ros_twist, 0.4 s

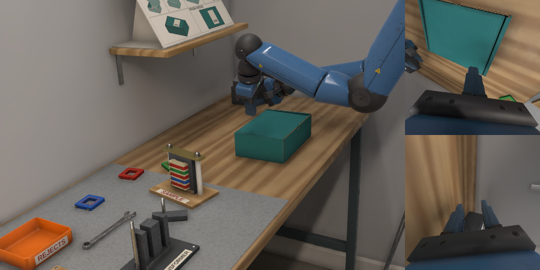R 744 -210 68, 93 -3 -38, 37 19 91, 40. L 577 125 143, 18 -37 -91, -2 92 -38, 0. Base. Camera -18 1350 595, 50 -79 -36, -86 -51 -7

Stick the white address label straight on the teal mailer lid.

right_twist: {linear: {x: -0.063, y: -0.203, z: 0.025}, angular: {x: 0.25, y: -0.49, z: -0.17}}
right_gripper: {position: 0.040}
left_twist: {linear: {x: 0.000, y: 0.000, z: 0.001}, angular: {x: 0.00, y: 0.00, z: -0.02}}
left_gripper: {position: 0.000}
cmd_vel: {linear: {x: 0.000, y: 0.000}, angular: {z: 0.000}}
